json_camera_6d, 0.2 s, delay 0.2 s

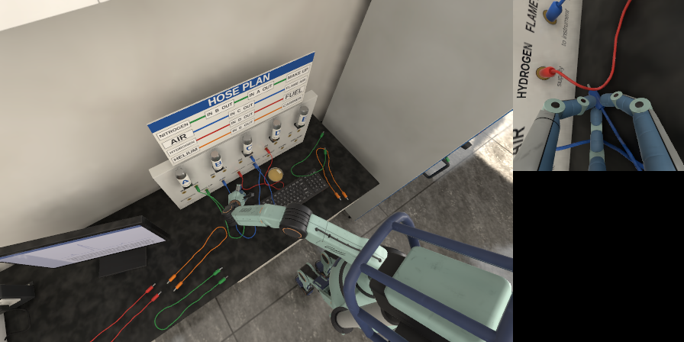R -97 112 1298, 6 -37 93, -6 92 38, 10, tips 0 -12 143, 12 4 143, -13 4 143. Base. Camera 1216, 1 -46 -89
{"arm": {"position": [-0.097, 0.112, 1.298], "rotation": [0.996, 0.079, -0.037, -0.059, 0.925, 0.375], "gripper": 0.010, "thumb": [0.000, -0.012, 0.143], "index": [0.012, 0.004, 0.143], "middle": [-0.013, 0.004, 0.143]}, "base": [0.000, 0.000, 0.000]}

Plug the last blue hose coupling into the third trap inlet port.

{"arm": {"position": [-0.097, 0.113, 1.303], "rotation": [0.996, 0.078, -0.037, -0.059, 0.926, 0.373], "gripper": 0.001, "thumb": [0.000, -0.007, 0.142], "index": [0.002, 0.001, 0.139], "middle": [-0.004, 0.002, 0.140]}, "base": [0.000, 0.000, 0.000]}
